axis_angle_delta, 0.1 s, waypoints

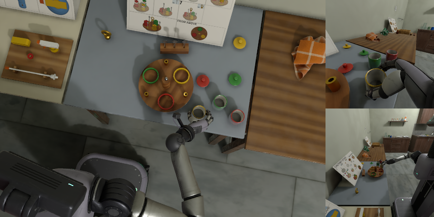R 436 -375 48, 69 13 -71, 17 -98 -1, 56, tips 13 4 105, 20 73 105, 5 74 105, -8 34 55. Base. Camera 159 -289 1411, 19 4 -98, 20 -98 0

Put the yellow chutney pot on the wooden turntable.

position: 0.1 0.0 -0.2; rotation: -0.22 0.43 0.87 0.8; gripper: 3.5; thumb: 0.0 0.6 0.0; index: 0.0 -0.7 0.0; middle: 0.0 -0.7 0.0; ring: 0.0 0.1 -0.1
base: -0.1 0.0 0.1
